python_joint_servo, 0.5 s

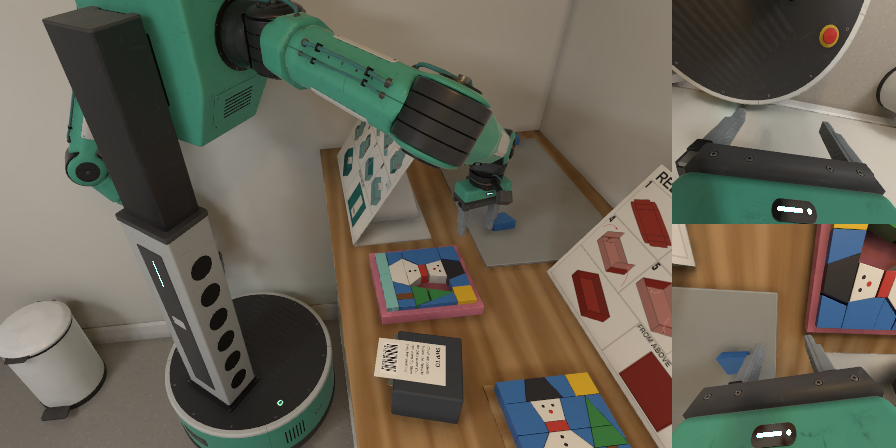R joints 90 113 -123 114 -105 60 134, 244 -618 930, -1 0 -100, -78 63 1, 59. L joints -27 15 -27 66 1 -36 70, 85 241 467, -1 0 -100, -64 77 0, 110. Torso joints 781. Base. Camera -564 -813 1593, 63 45 -63, 55 -83 -5
right.servo_j([1.567, 1.972, -2.153, 1.987, -1.829, 1.051, 2.332])
right.gripper.move(0.059)
left.servo_j([-0.466, 0.258, -0.465, 1.160, 0.017, -0.636, 1.213])
left.gripper.move(0.110)
torso.move(0.781)
base.move(0.000, 0.000, 0.000)

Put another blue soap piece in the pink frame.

right.servo_j([1.598, 1.726, -2.148, 1.766, -1.691, 1.041, 2.151])
left.servo_j([-0.467, 0.259, -0.465, 1.162, 0.018, -0.637, 1.213])
